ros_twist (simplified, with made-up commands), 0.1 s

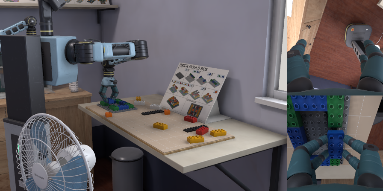R 403 -90 69, -3 0 -100, -92 40 3, 25, tips 19 -19 130, 19 22 131, -19 21 131, -19 -20 131. L 286 421 298, 0 0 -100, 0 -100 0, 112, tips 19 66 131, 19 -66 131, -19 -66 131, -19 66 131. Base. Camera -1062 -1314 510, 81 54 -22, 55 -83 -1

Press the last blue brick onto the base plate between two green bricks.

right_twist: {linear: {x: 0.000, y: 0.000, z: 0.000}, angular: {x: 0.00, y: 0.00, z: 0.00}}
right_gripper: {position: 0.010}
right_thumb: {thumb_x: 0.000, thumb_y: 0.000, thumb_z: 0.000}
right_index: {index_x: 0.000, index_y: 0.000, index_z: 0.000}
right_middle: {middle_x: 0.000, middle_y: 0.000, middle_z: 0.000}
right_ring: {ring_x: 0.000, ring_y: 0.000, ring_z: 0.000}
left_twist: {linear: {x: 0.000, y: 0.000, z: 0.000}, angular: {x: 0.00, y: 0.00, z: 0.00}}
left_gripper: {position: 0.112}
left_thumb: {thumb_x: 0.000, thumb_y: 0.000, thumb_z: 0.000}
left_index: {index_x: 0.000, index_y: 0.000, index_z: 0.000}
left_middle: {middle_x: 0.000, middle_y: 0.000, middle_z: 0.000}
left_ring: {ring_x: 0.000, ring_y: 0.000, ring_z: 0.000}
cmd_vel: {linear: {x: 0.000, y: 0.000}, angular: {z: 0.00}}
